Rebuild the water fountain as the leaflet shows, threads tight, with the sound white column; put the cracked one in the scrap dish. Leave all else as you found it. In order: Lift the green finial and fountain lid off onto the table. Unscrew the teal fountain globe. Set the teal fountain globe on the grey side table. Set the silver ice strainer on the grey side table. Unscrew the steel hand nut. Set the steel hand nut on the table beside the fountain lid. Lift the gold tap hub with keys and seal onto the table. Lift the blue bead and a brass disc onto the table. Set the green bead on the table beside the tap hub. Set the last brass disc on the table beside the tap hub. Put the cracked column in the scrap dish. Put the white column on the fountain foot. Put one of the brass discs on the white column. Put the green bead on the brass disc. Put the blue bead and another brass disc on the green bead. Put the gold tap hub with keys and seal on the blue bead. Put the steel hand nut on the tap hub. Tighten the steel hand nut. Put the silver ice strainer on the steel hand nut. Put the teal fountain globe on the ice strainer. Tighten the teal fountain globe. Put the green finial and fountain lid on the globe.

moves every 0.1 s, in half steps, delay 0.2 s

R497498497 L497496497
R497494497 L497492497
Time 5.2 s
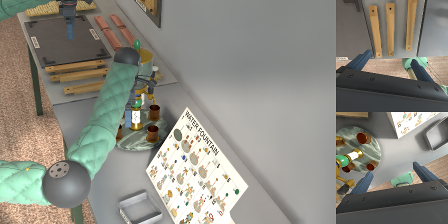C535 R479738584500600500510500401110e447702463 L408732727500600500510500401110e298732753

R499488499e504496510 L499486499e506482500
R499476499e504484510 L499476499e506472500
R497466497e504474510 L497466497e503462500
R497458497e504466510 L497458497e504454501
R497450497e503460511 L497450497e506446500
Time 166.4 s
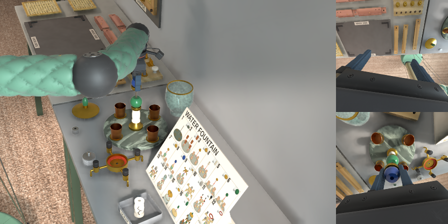C535 R484740633500600500524500403037e460653512 L416676766500600500511500401110e305676791

R497508497
hold
hold
hold
R499508499
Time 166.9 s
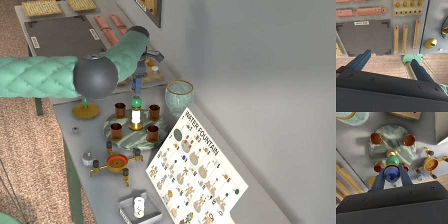C535 R484742633500600500524500403037e460655512 L416676766500600500511500401110e305676791

R499520499
R497528497
R497526497
R497520497
R499512499
R499504499
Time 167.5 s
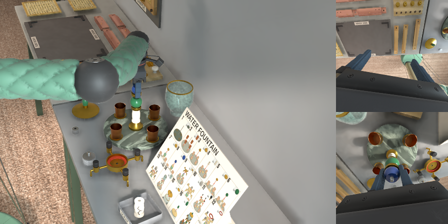C535 R484748633500600500524500403037e461658513 L416676766500600500511500401110e305676791

hold
hold
R497498497500500500518
hold
hold
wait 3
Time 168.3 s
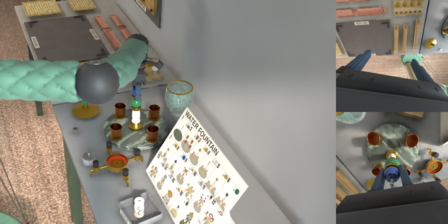C535 R484750633500600500524500403037e461659513 L416676766500600500511500401110e305676791

R499494499
R499482499
R497464497e500484511
R497432497e496464504
R497408494
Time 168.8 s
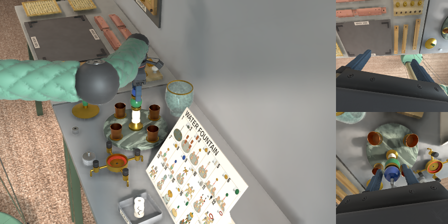C535 R484749633500600500524500403055e461659513 L416676766500600500511500401110e305676791

R495406486500504500500
R492424469500508500540
R485458439500516500540
R479488412500524500540
R476522401500528500533e481506423
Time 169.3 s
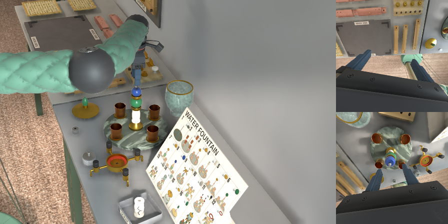C535 R484731631500600500522500403055e458647508 L416676766500600500511500401110e305676791

R476548406500526500500e484520435
R477570413500524500500e487534440
R481578423500522500500e489542452
R481582426500522500500e488544450
R480582425500520500500e487546452
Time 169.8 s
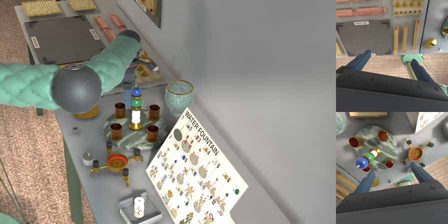C535 R478737607500600500499500400098e452649487 L416675765500600500511500401110e305676791

R480584422500520500500e484546449
R480582422500522500500e484546457
R481580426500522500500e482546456
R481570435500518500500e484542463
R487556449500514500500
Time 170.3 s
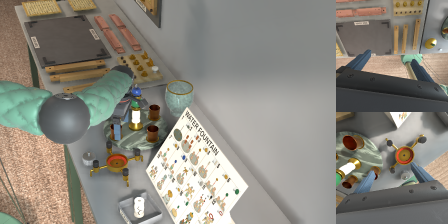C535 R473760587500600500479500402098e447660471 L416676766500600500511500401110e305676791

R491534467500508500500
R495514486500504500500
hold
hold
hold
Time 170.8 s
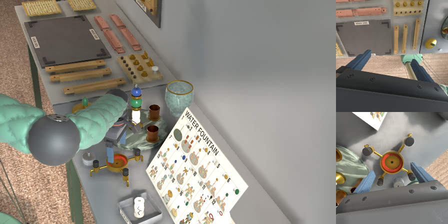C535 R470773576500600500468500405098e443667463 L416676766500600500511500401110e305676791

R499510496
R499526496
R499544499
R499556499500502500500
R499552499e514530523
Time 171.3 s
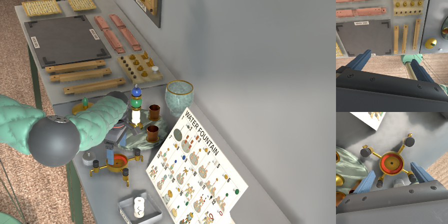C535 R470776576500600500468500405098e443669463 L416676766500600500511500401110e305676791

R499534499e512518519
R499514499
hold
hold
R499498499500500500460
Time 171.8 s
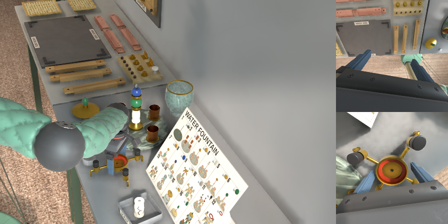C535 R470787576500600500467500406098e444674466 L416676766500600500511500401110e305676791

R499498499500500500460
R499498499500500500460
R499498499500500500460
R499498499500500500490
R499498499500500500490
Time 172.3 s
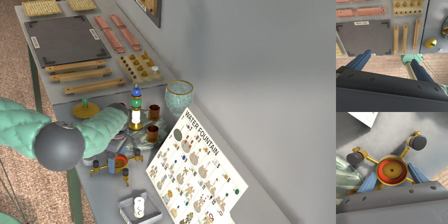C535 R470787576500600500467500406080e445674466 L416676766500600500511500401110e305676791

R499496499500500500490
R499484499
R500466500
R501436507500498500500
R501410516501496499500
R505398531501494499500e508450520
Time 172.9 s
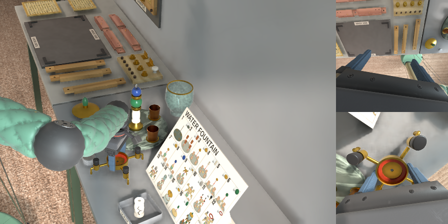C535 R470783576500600500467500405080e444673465 L416676766500600500511500401110e305676791

R508398543500494500500e516450537
R511402554500492500500e522458548
R513408560500490500500e523462553
R516414562500490500500e525464557
R515416567500490500500e525466563
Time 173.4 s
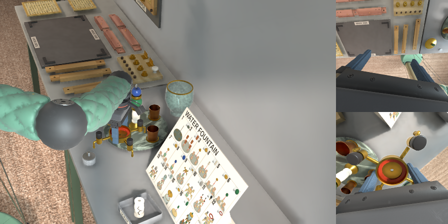C535 R473758587500600500473500404080e446661470 L416675766500600500511500401110e305676791

R515414570501490499500e524466568
R513418568501490499500e522468565
R516418571501488499500e522470571
R516424574500488500500e523474578
R520436581500488500500e524480588
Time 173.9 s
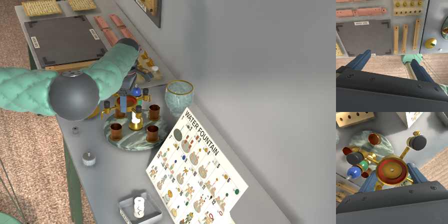C535 R477738606500600500482500402080e451650484 L416676766500600500511500401110e305676791

R521454588501488499500e525492595
R520486587501486499500e527510597
R517512575501488499500e524522588
R509524544500492500500e517526561
R501522516e511524534
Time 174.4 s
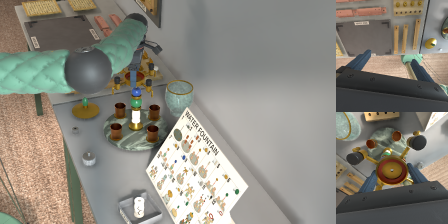C535 R483728629500600500495500400080e457646505 L416676766500600500511500401110e305676791

R499512499501500499500e507516521
hold
hold
hold
hold
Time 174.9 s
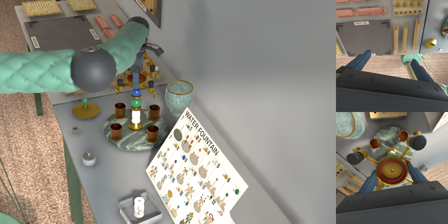C535 R484733633500600500497500400080e459649511 L416675765500600500511500401110e305676791

hold
R497494497500498500500
R497496497500496500500
R497500497500496500500
R497504497
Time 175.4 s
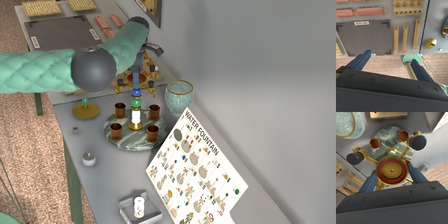C535 R484733633500600500497500400080e459649511 L416676766500600500511500401110e305676791

R499504499
R499504499
R497504497
R497504497
R499504496
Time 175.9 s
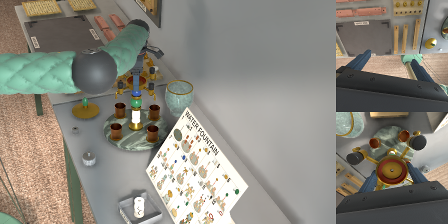C535 R484736633500600500499500400080e459650512 L416676766500600500511500401110e305676791

R499504496
R497504497
R499504499
R499502499
hold
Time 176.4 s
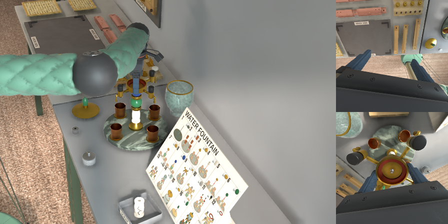C535 R484739633500600500499500400080e460652512 L416676766500600500511500401110e305676791

hold
R497498497500500500518
hold
hold
hold
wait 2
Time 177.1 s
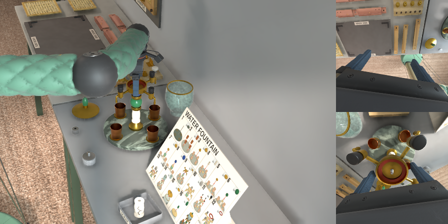C535 R484740633500600500499500400098e460653512 L416676766500600500511500401110e305676791

R499492499
R497480497
R497458497
R497430497
R485416496501496499500e493462501
R453426492501488499500e492462497
